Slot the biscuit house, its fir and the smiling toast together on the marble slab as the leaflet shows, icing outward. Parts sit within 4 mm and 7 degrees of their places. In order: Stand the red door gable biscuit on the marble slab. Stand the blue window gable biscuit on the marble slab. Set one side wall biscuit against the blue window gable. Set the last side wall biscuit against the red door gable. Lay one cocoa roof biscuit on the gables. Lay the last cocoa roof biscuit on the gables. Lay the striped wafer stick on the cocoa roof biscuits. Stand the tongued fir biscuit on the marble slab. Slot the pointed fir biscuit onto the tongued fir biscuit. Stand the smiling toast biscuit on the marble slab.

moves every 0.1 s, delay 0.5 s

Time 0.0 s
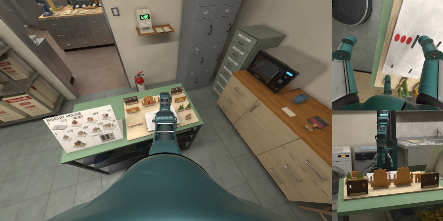C554 R503691360500600500499500600148t500416653i573542653m427542653e504608317

hold
R500497505502500500500t500506500i495497500m505497500
R500493513504500500500t500512500i490494500m510494500
R499488522508500500500t500511500i490494500m510494500
R499482530511500500500t500509500i491495500m509495500
R499479534512500500500t500506500i491495500m509495500
R500475536513500500500t500505500i491495500m509495500
R500475534513500500500t500505500i491495500m509495500
R500475532513500501500t500507500i491495500m509495500
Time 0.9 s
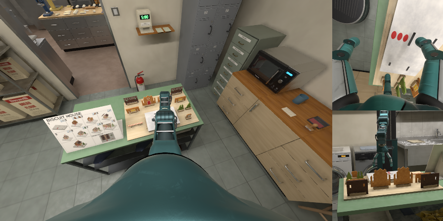C554 R503689364500600504499496600133t500425653i565538653m435538653e504607318

R499478527511500501500t500508500i490494500m510494500
R499483519508500500500t500508500i490494500m510494500
R500490511t500508500i490494500m510494500
Rt500508500i490494500m510494500
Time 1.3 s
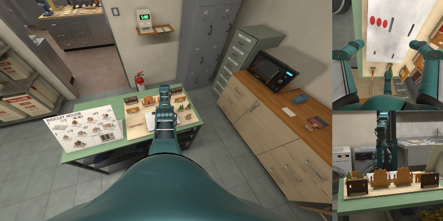C554 R503680379500598522499478598111t500433653i554531653m446531653e504605319

R500500501501500500500t500508500i489494500m511494500
Rt500509500i489494500m511494500
Rt500512500i490494500m510494500
Rt500512500i495497500m505497500
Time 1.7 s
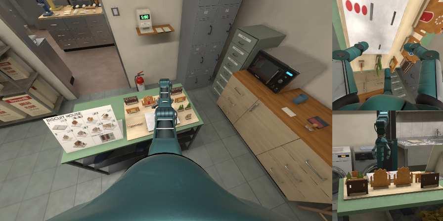C554 R503671389500593536499464593087t500443653i543525653m457525653e504603320

Rt500513499i497498499m503498499
Rt500503499i496498499m504498499
Rt500509497i486492494m514492494 B501500498
Rt500504500i499500500m501500500 B502500490
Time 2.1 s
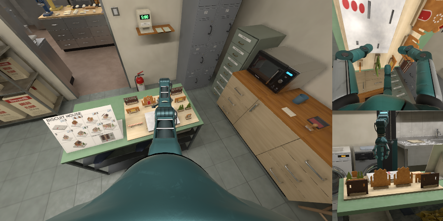C554 R503671390500593536499464593060t500454653i530517653m470517653e504603320

Rt500503501 B505500478
R501500500t500500501i503502502m497502502 B508500465
R502500501i503502501m497502501 B512500454
R502501501t500501500 B514499444
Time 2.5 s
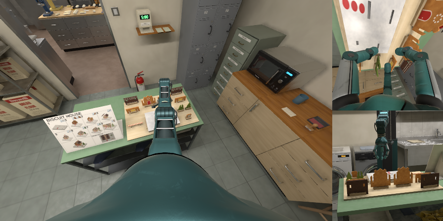C554 R503671390500593536499464593044t500466652i524514652m476514652e504603320

R502501501 B516499436
B517499430
B518499426
R501499500 B519499422
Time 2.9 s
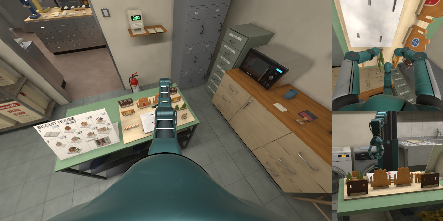C554 R503670390500593536499464593039t500470652i523513652m477513652e504603320

B520499421
B519499422
B518499426
B517499431
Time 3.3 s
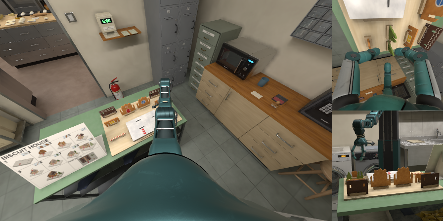C554 R504671390500593536499464593041t500471652i525514652m475514652e501603319

B515499438
B513499447
R499500499 B511499458
B508499469
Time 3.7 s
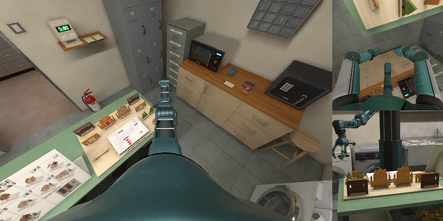C554 R504671390500593536499464593041t500471652i525514652m475514652e501603319

R498500499 B505500481
R498499499 B502500494
R498499499 B502500507
B504500520
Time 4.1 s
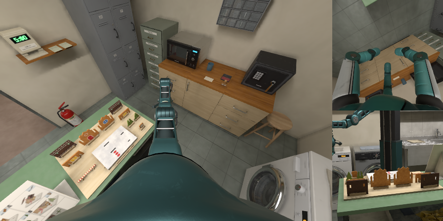C554 R504671390500593536499464593041t500471652i525514652m475514652e504603320

B508500532
R498501502 B511500544
B514500554
R498501501 B516501563
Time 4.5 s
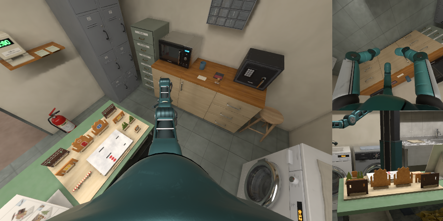C554 R503671390500593536499464593041t500471652i525514652m475514652e504603319

B517501570
B518501575
R499499499 B520501578
B520501579
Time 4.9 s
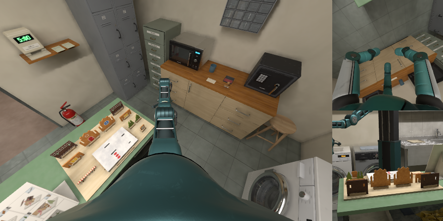C554 R503671390500593537499463593041t500471652i525514652m475514652e505603319

B520501578
B519501576
B518501571
B516501563
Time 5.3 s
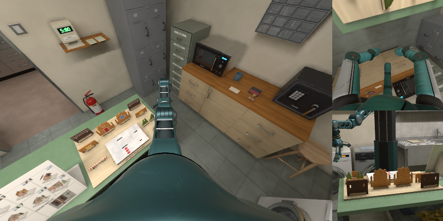C554 R503671390500593536499464593041t500471652i525514652m475514652e506603319

B513501553
B510500543
R502499500 B508500531
B505500518
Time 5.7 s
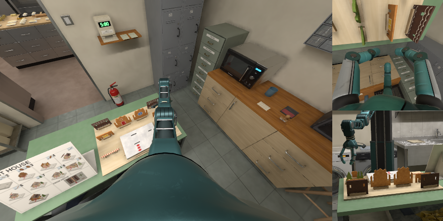C554 R502671390500593536499464593041t500471652i525514652m475514652e506603318

hold
R502500499
hold
hold
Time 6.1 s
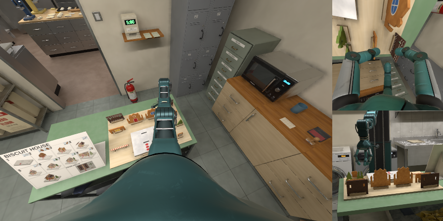C554 R503671390500593536499464593041t500471652i525514652m475514652e505603319

hold
hold
R494497504503506502500
R489492506507512504500
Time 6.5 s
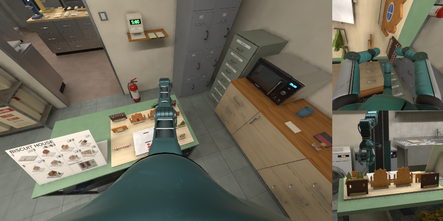C554 R503671390500593536499464593041t500471652i525514652m475514652e504603320

R482487506508519506500
R477484505508525509500
R473482502505529511500
R472483498501530513500
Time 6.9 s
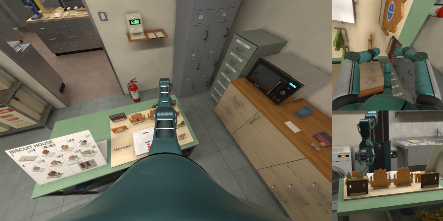C554 R503671390500593537500463593041t500471652i525514652m475514652e504603320

R472483494497530514500
R473483490493530515500
R473484488490529515500
R473484488488527515500
